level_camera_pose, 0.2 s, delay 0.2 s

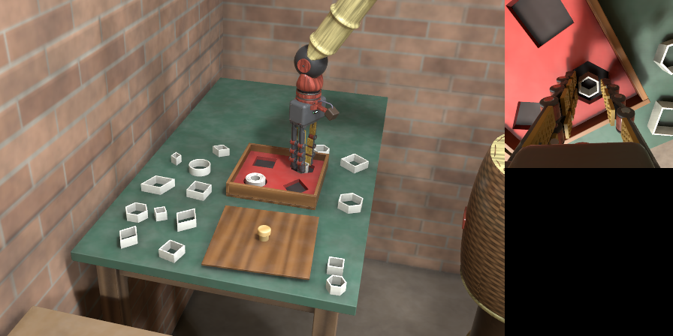R 156 759 1374, 0 100 0, 70 0 72, 34. Base. Camera 1601, 1 50 87, 100 -2 0
R539690593500600500570500572034 B500500500

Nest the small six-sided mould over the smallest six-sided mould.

R539681586500600500573500569049
